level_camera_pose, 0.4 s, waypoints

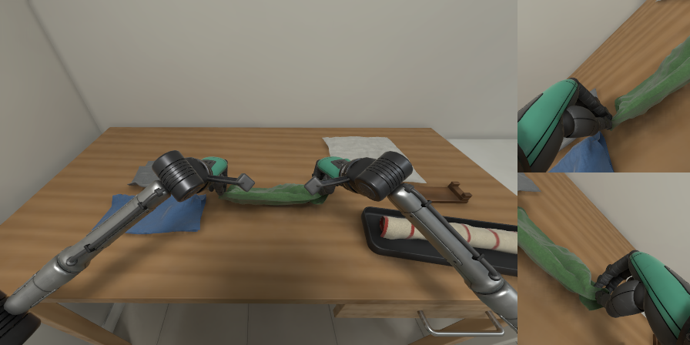R 161 387 379, 1 98 20, -18 -20 96, 0, tips 16 43 122, 23 54 125, 4 52 124, -13 49 122, -28 51 109. L -96 388 380, 0 98 20, -13 19 -97, 0, tips 13 -42 125, 19 -53 126, 4 -48 126, -13 -47 122, -28 -49 109. Base. Head 0 35. Camera 1336, 0 65 76, 100 0 0
R540597345501598520482480596000t500500500i500500500m500500500r500500500l500500500 L476597345500598520487519403000t500500500i500500500m500500500r500500500l500500500 B500500500 E500500

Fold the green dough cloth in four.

R540602338501598521482480596000t502519491i497486494m500495498r500501500 L476602338500597525487525404000t504472488i500517493m501507496
